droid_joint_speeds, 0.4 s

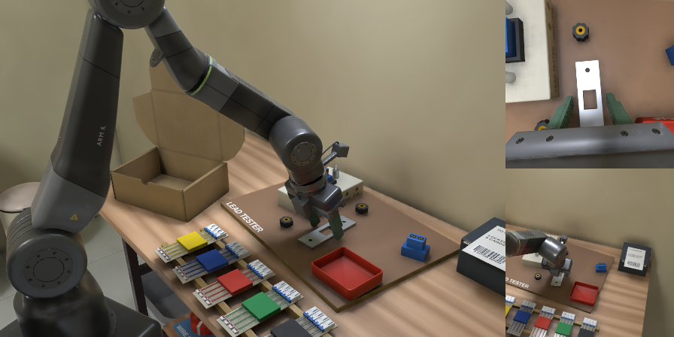R joints 33 33 95 11 31 -23, 471 -316 32, 35 -11 -93, -31 -95 -1, 54. Torso joints 343. Camera -302 -662 573, 75 50 -43, 54 -84 -5

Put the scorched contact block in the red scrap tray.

[-0.10, -0.19, -0.14, -0.13, 0.29, 0.23, 0.51, 0.000]
